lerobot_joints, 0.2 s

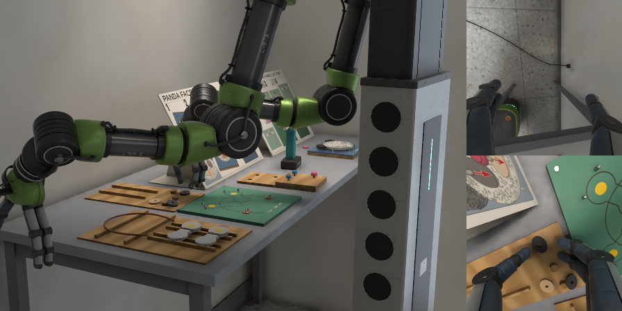R joints -41 5 93 -32 -74 -126, 466 37 44, 0 0 -100, -98 19 0, 40, tips 0 -29 145, 12 28 146, -12 27 147. L joints 62 11 88 39 -72 112, 391 647 67, 12 12 -99, 99 -1 12, 126, tips 0 75 145, 12 -74 147, -12 -74 147. Torso joints 683. Base. Camera -563 1332 495, 55 -81 -23, -83 -56 0
{"right_j1.pos": -40.8, "right_j2.pos": 5.1, "right_j3.pos": 93.5, "right_j4.pos": -32.0, "right_j5.pos": -73.7, "right_j6.pos": -125.9, "right_grip.pos": 31, "right_thumb_x.pos": 0.0, "right_thumb_y.pos": -29.2, "right_thumb_z.pos": 145.2, "right_index_x.pos": 11.5, "right_index_y.pos": 27.9, "right_index_z.pos": 146.3, "right_middle_x.pos": -11.5, "right_middle_y.pos": 27.3, "right_middle_z.pos": 146.6, "left_j1.pos": 62.0, "left_j2.pos": 10.8, "left_j3.pos": 88.2, "left_j4.pos": 39.5, "left_j5.pos": -72.1, "left_j6.pos": 111.8, "left_grip.pos": 100, "left_thumb_x.pos": 0.0, "left_thumb_y.pos": 75.2, "left_thumb_z.pos": 145.4, "left_index_x.pos": 11.5, "left_index_y.pos": -74.1, "left_index_z.pos": 146.5, "left_middle_x.pos": -11.5, "left_middle_y.pos": -74.1, "left_middle_z.pos": 146.5, "t1.pos": 682.5, "forward.pos": 0.0, "left.pos": 0.0, "turn_left.pos": 0.0}

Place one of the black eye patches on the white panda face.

{"right_j1.pos": -41.7, "right_j2.pos": 7.0, "right_j3.pos": 90.9, "right_j4.pos": -35.6, "right_j5.pos": -79.1, "right_j6.pos": -116.7, "right_grip.pos": 35, "right_thumb_x.pos": 0.0, "right_thumb_y.pos": -31.5, "right_thumb_z.pos": 145.1, "right_index_x.pos": 11.5, "right_index_y.pos": 30.3, "right_index_z.pos": 146.2, "right_middle_x.pos": -11.5, "right_middle_y.pos": 29.7, "right_middle_z.pos": 146.6, "left_j1.pos": 62.0, "left_j2.pos": 10.8, "left_j3.pos": 88.2, "left_j4.pos": 39.5, "left_j5.pos": -72.1, "left_j6.pos": 111.8, "left_grip.pos": 100, "left_thumb_x.pos": 0.0, "left_thumb_y.pos": 75.2, "left_thumb_z.pos": 145.4, "left_index_x.pos": 11.5, "left_index_y.pos": -74.1, "left_index_z.pos": 146.5, "left_middle_x.pos": -11.5, "left_middle_y.pos": -74.1, "left_middle_z.pos": 146.5, "t1.pos": 682.5, "forward.pos": -0.1, "left.pos": -0.2, "turn_left.pos": 0.0}
